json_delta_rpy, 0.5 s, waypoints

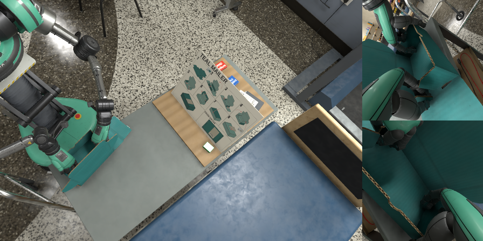R 473 -157 30, -11 -30 -95, 99 1 -12, 74, tips 16 2 124, 24 92 126, 3 91 126, -11 40 67, -21 39 60. L 548 20 21, 38 -3 -92, 3 100 -2, 0, tips 15 -38 124, 25 -50 125, 7 -51 124, -10 -42 56, -22 -42 51. Base. Camera 910 -120 1141, -11 37 -92, 84 53 12

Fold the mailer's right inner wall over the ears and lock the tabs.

{"right": {"position": {"x": 2.4, "y": -5.0, "z": 0.0}, "rotation": {"roll": 11.2, "pitch": -0.9, "yaw": -5.8}, "grip": 0.76, "thumb": {"thumb_x": -0.1, "thumb_y": 1.8, "thumb_z": 0.1}, "index": {"index_x": -0.5, "index_y": -0.6, "index_z": 0.0}, "middle": {"middle_x": 3.0, "middle_y": 1.0, "middle_z": 0.0}, "ring": {"ring_x": 2.0, "ring_y": 0.0, "ring_z": -1.0}, "little": {"little_x": 0.6, "little_y": 0.0, "little_z": -0.2}}, "left": {"position": {"x": 0.8, "y": 5.8, "z": -14.5}, "rotation": {"roll": 1.4, "pitch": 0.8, "yaw": -0.1}, "grip": 0.01, "thumb": {"thumb_x": 4.1, "thumb_y": -27.6, "thumb_z": -13.0}, "index": {"index_x": -5.7, "index_y": 14.0, "index_z": -6.7}, "middle": {"middle_x": -2.3, "middle_y": 10.9, "middle_z": -5.8}, "ring": {"ring_x": 0.2, "ring_y": 0.2, "ring_z": 0.2}, "little": {"little_x": 0.4, "little_y": 0.0, "little_z": -0.2}}, "base": {"forward": 0.0, "left": -0.1, "turn_left": 0.0}}
